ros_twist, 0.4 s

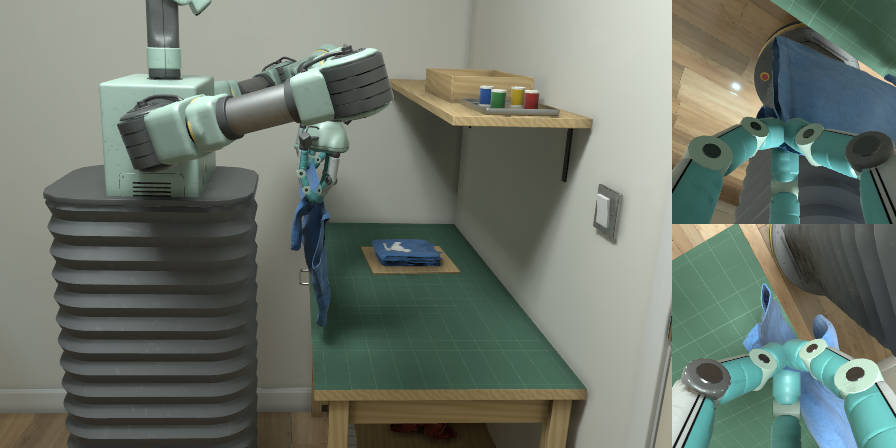R 324 -73 364, -13 -1 -99, -54 84 7, 0, tips 0 -5 147, 6 2 148, -7 6 146. L 321 261 362, -12 0 -99, 87 -48 -11, 0, tips 0 7 146, 5 -3 148, -10 -5 146. Base. Camera 277 -1345 672, 6 96 -28, 100 -6 3

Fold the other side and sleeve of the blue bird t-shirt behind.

right_twist: {linear: {x: -0.048, y: 0.002, z: -0.045}, angular: {x: 0.01, y: 0.18, z: 0.00}}
right_gripper: {position: 0.037}
right_thumb: {thumb_x: 0.000, thumb_y: 0.000, thumb_z: 0.000}
right_index: {index_x: 0.000, index_y: 0.000, index_z: 0.000}
right_middle: {middle_x: 0.000, middle_y: 0.000, middle_z: 0.000}
left_twist: {linear: {x: -0.048, y: -0.001, z: -0.044}, angular: {x: -0.01, y: 0.17, z: 0.00}}
left_gripper: {position: 0.032}
left_thumb: {thumb_x: 0.000, thumb_y: 0.000, thumb_z: 0.000}
left_index: {index_x: 0.000, index_y: 0.000, index_z: 0.000}
left_middle: {middle_x: 0.000, middle_y: 0.000, middle_z: 0.000}
cmd_vel: {linear: {x: 0.000, y: 0.000}, angular: {z: 0.000}}
